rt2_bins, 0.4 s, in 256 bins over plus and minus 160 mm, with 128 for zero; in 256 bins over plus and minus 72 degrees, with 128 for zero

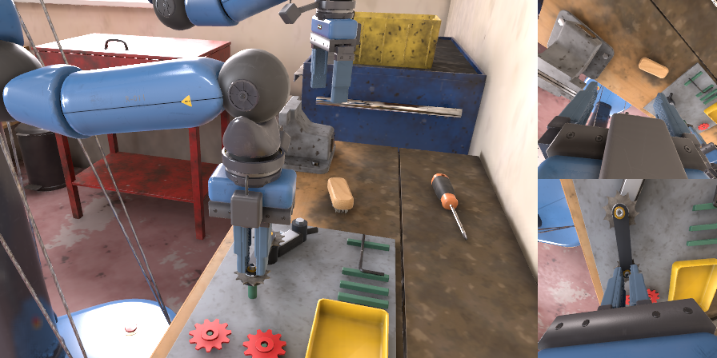R 460 -298 866, 0 0 -100, 99 -13 0, 13. L 575 47 1002, 0 0 -100, 29 -96 0, 94. Base. Camera 491 -740 1202, -3 89 -45, 100 4 2

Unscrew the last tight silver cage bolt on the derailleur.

0 128 128 128 128 128 37 220 128 128 128 128 128 128 0 128 128 128
